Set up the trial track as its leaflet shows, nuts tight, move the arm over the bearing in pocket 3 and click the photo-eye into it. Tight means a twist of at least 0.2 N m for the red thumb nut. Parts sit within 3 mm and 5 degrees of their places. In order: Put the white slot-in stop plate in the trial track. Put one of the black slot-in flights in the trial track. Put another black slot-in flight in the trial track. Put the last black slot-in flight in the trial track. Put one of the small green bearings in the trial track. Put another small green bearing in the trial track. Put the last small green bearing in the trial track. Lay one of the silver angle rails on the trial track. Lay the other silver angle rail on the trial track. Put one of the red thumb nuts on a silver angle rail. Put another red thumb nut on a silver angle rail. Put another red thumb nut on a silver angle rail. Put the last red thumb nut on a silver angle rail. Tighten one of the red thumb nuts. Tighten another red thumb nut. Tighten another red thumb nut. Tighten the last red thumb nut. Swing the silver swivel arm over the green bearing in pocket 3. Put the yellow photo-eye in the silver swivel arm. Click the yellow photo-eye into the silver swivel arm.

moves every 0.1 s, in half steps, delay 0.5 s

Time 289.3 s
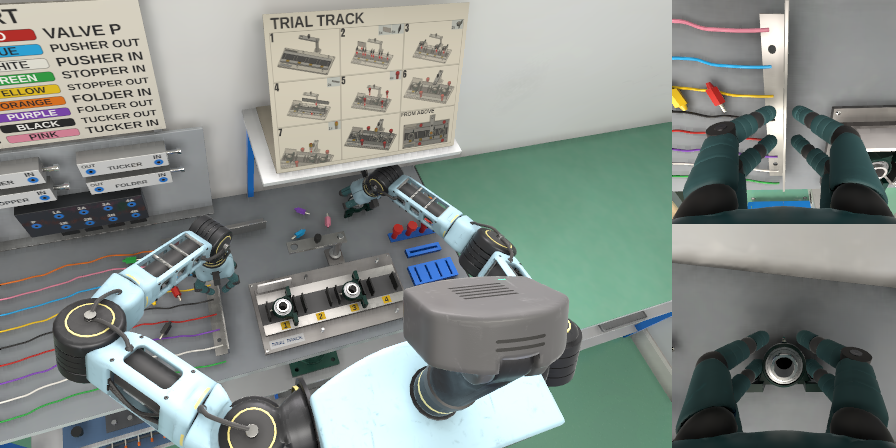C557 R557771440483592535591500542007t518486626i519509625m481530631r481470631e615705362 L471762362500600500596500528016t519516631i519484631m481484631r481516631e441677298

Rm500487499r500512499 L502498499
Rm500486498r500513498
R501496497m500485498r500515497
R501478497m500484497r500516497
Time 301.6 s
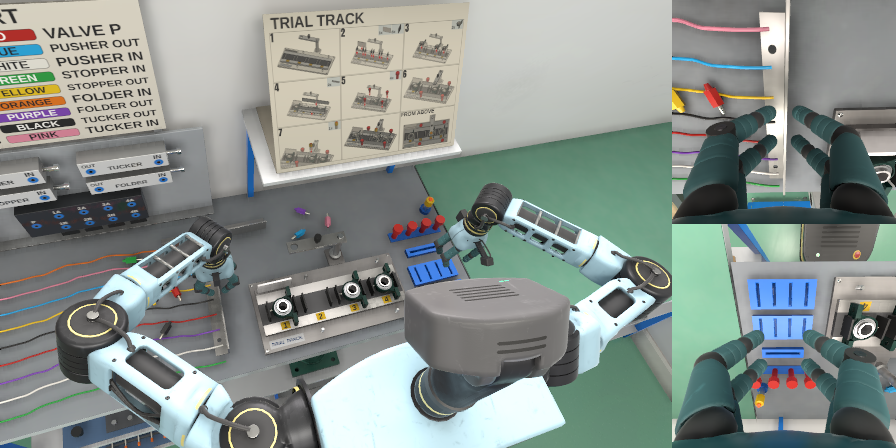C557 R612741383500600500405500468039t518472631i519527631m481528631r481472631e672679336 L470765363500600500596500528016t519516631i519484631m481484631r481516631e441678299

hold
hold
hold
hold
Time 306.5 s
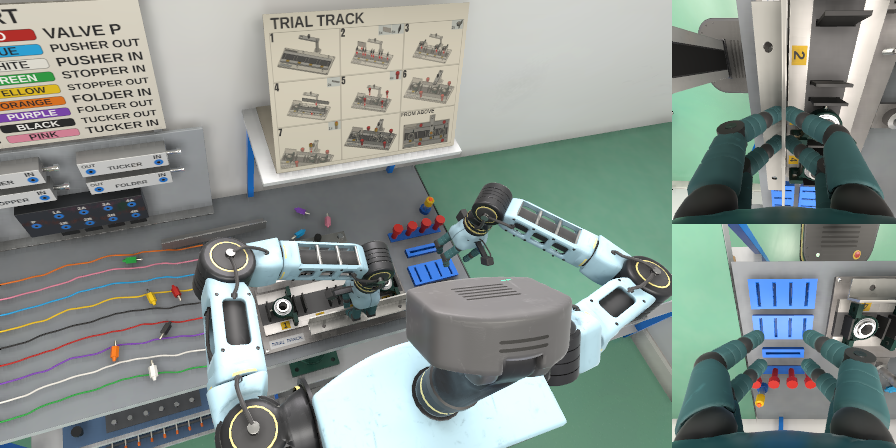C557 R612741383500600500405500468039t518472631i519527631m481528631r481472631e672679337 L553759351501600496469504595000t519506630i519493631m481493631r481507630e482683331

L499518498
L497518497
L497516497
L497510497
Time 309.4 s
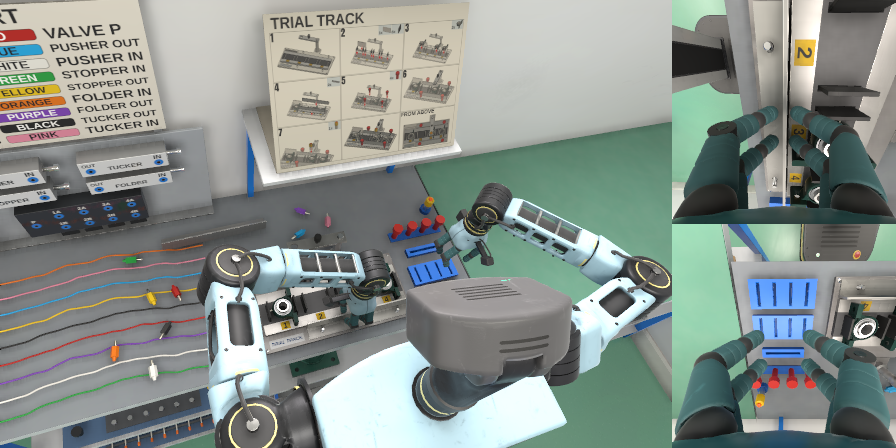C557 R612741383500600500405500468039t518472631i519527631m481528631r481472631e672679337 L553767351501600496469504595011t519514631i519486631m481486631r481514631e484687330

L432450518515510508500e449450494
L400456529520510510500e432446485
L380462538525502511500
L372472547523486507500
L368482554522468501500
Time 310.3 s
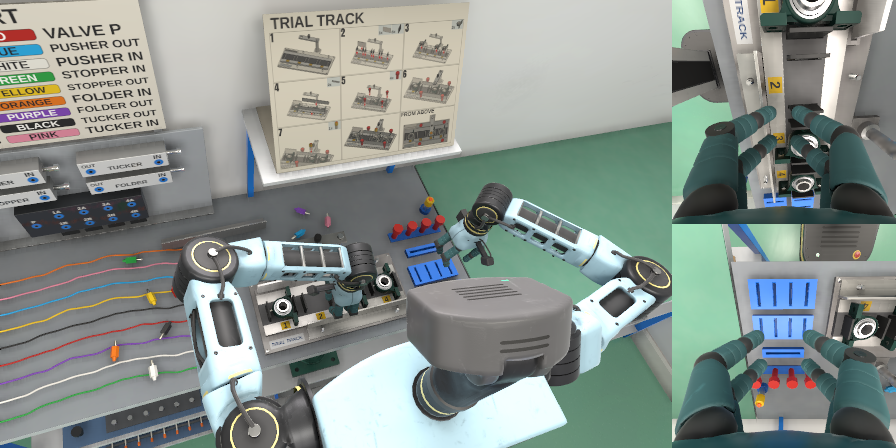C557 R612741383500600500405500468039t518472631i519527631m481528631r481472631e672679337 L537757356496600508473491596015t519516631i519484631m481484631r481516631e469676327

L368504565518428484500e447504448
L368504565517432482500
L370504566516444484500
L370506566
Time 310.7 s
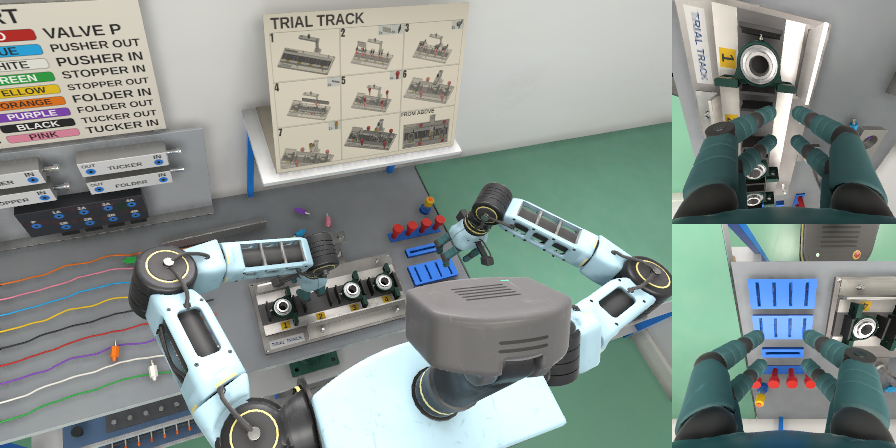C557 R612741383500600500405500468039t518472631i519527631m481528631r481472631e672679337 L517756366495598517448483584015t519516631i519484631m481484631r481516631e456676318

L372510570508504504500
L374514571501540516500
L380518571496572527500
L390520568492592532500
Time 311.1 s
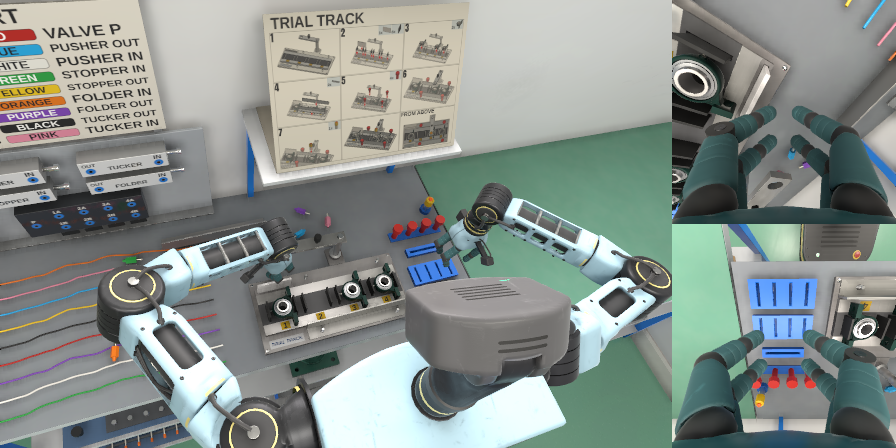C557 R612741383500600500405500468039t518472631i519527631m481528631r481472631e672679337 L496757377496597524419483556015t519516631i519484631m481484631r481516631e448677310

L408516560491590530500
L427512547492578526500
L455506530496552518500
hold
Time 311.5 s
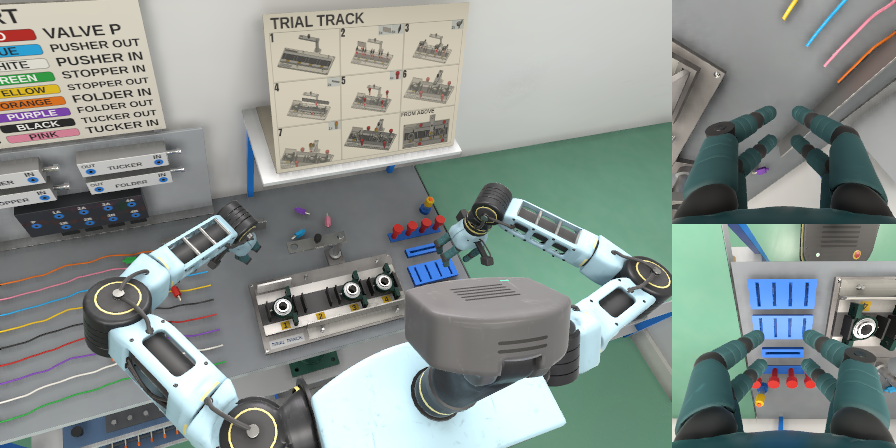C557 R612741383500600500405500468039t518472631i519527631m481528631r481472631e672679337 L475759388496596527421480558015t519516631i519484631m481484631r481516631e448678309

L493500504
hold
hold
L501500497500502500500
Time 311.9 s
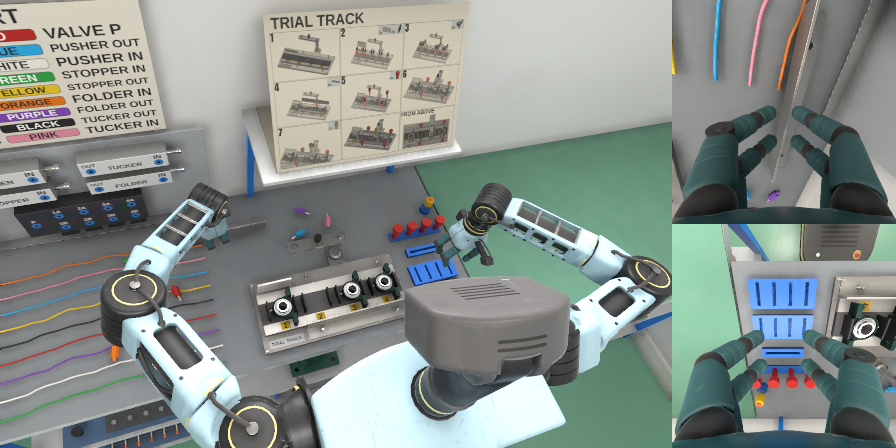C557 R612741383500600500405500468039t518472631i519527631m481528631r481472631e672679336 L459762398493597524461475589015t519516631i519484631m481484631r481516631e453681314

hold
hold
hold
L503504497
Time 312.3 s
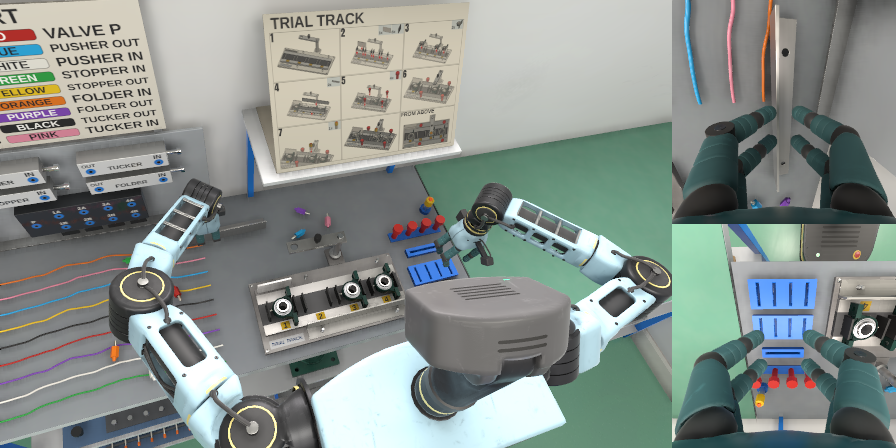C557 R612741383500600500405500468039t518472631i519527631m481528631r481472631e672679336 L458762399492597525466474591015t519516631i519484631m481484631r481516631e453681314

L505508496
L505512496
L503512495
L501518496
L501524496
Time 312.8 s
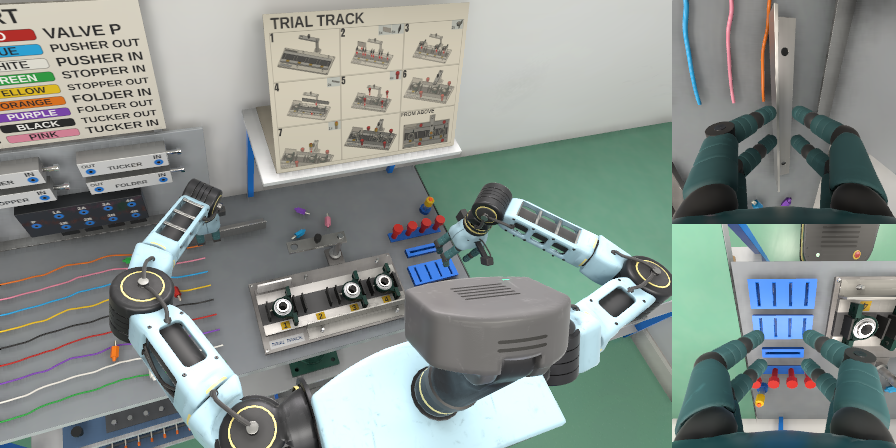C557 R612741383500600500405500468039t518472631i519527631m481528631r481472631e672679336 L459762399492597525467474591015t519516631i519484631m481484631r481516631e453681314

L499530498
L501530497
L501522497
hold
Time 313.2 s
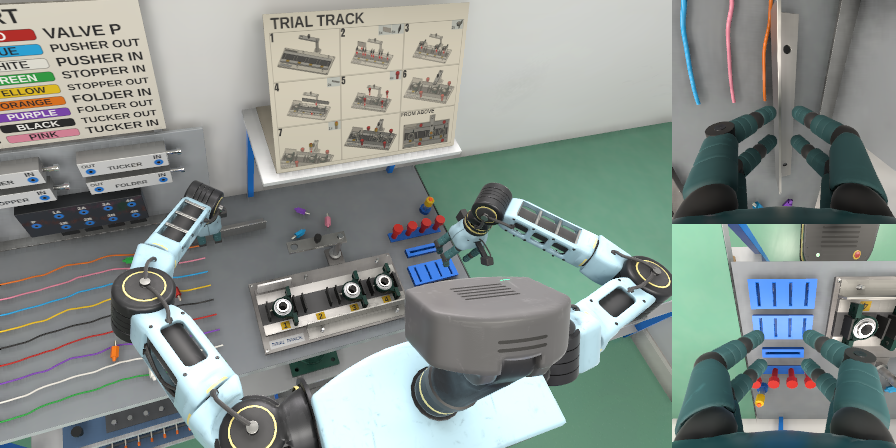C557 R612741383500600500405500468039t518472631i519527631m481528631r481472631e672679337 L459764399492597524467474591015t519516631i519484631m481484631r481516631e454682315

L499502498
hold
hold
Lt500495500i500504500m500504500r500495500
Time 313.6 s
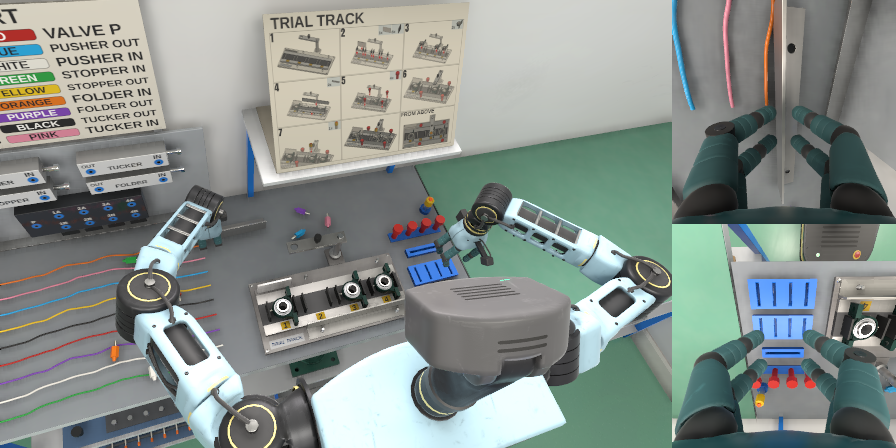C557 R612741383500600500405500468039t518472631i519527631m481528631r481472631e672679336 L459769399492597524467474591015t519516631i519484631m481484631r481516631e455685315

hold
Lt500495500i500504500m500504500
Lt500494500i500504500m500504500r500495500
Lt500495500i500504500m500504500r500495500
Lt500495499i500504500m500504500
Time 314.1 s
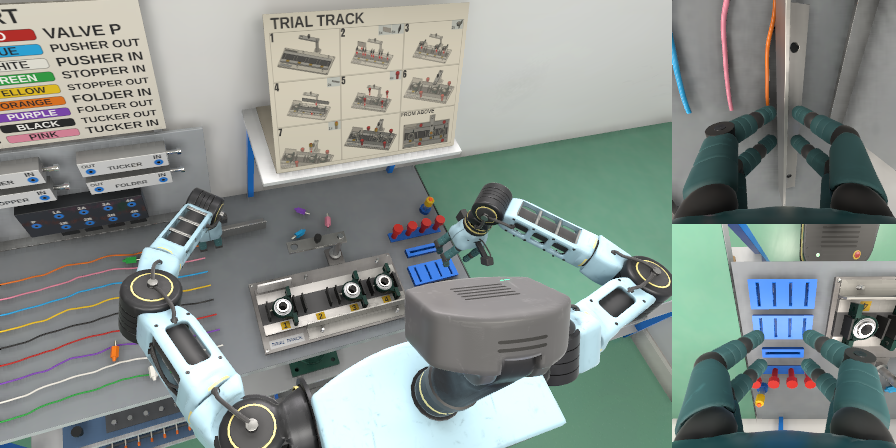C557 R612741383500600500405500468039t518472631i519527631m481528631r481472631e672679336 L459770399492597525467474591013t519515631i519485631m481485631r481515631e456685316

L499496496t500500499i500499500m500499500
L499478496t500489495i500515493m500515493r500485493
L501454496500502500500t500479488i500530481m500530481r500471481
L504424486501508502500t500473482i500539470m500539470r500463470
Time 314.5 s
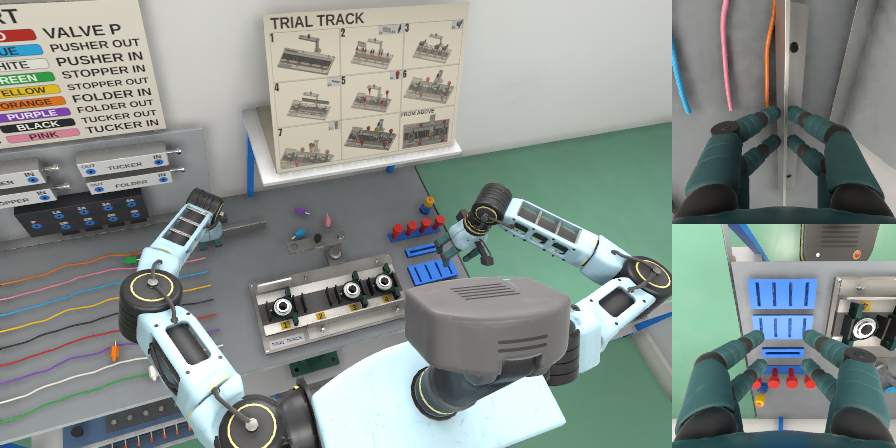C557 R612741383500600500405500468039t518472631i519527631m481528631r481472631e672679337 L459770399492597525467474591002t519508632i519490631m481490631r481509631e456685316

L510406467499516504500e458442470
L521406436499534509500i500537471r500465472e447434454
L530416408496548512500t500476484e440440434
L538430386492562515500e441450423
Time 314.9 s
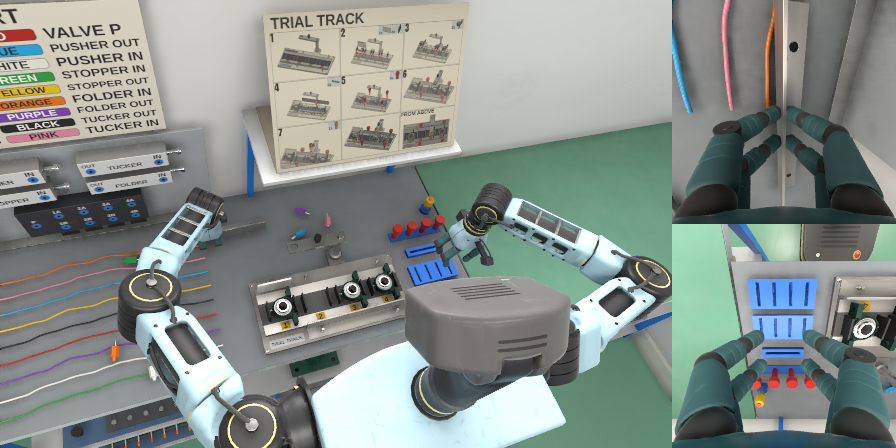C557 R612741383500600500405500468039t518472631i519527631m481528631r481472631e672679337 L459767399492597525467474591000t519505630i519491630m481491631r481506630e455684315

L542438374492568515500e447460417
L548444372492568515500e454468418
L558448377492562513500e466474431
L581456401491544509500e484478465
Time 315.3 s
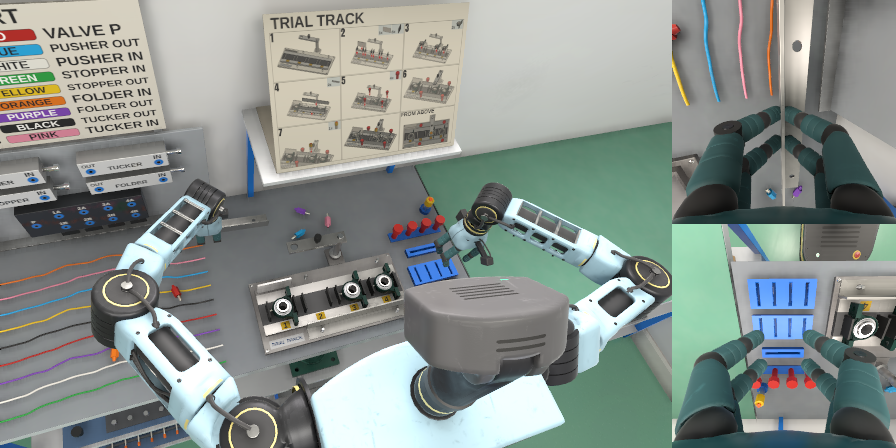C557 R612741383500600500405500468039t518472631i519527631m481528631r481472631e672679336 L462753392491596526482473595000t519505630i519491630m481492630r481505630e446674308

L605466429489524504500e509482514
L625480465488498496500e529484556
L639490492486478490500
L644498509487466487500
